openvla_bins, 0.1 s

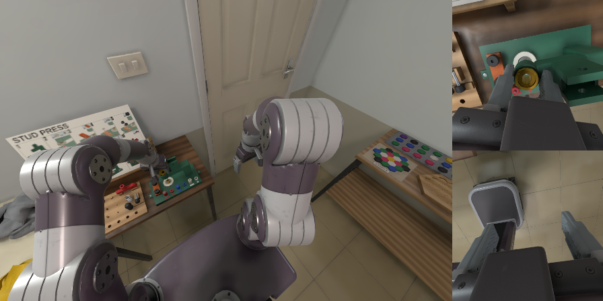R 91 62 655, 0 64 77, 86 -40 33, 94. L -309 96 727, -4 44 90, 98 -14 11, 39. Base. Camera 740, 0 -64 -77

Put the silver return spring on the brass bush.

128 128 128 128 128 128 255 126 125 124 129 126 125 106 128 128 128
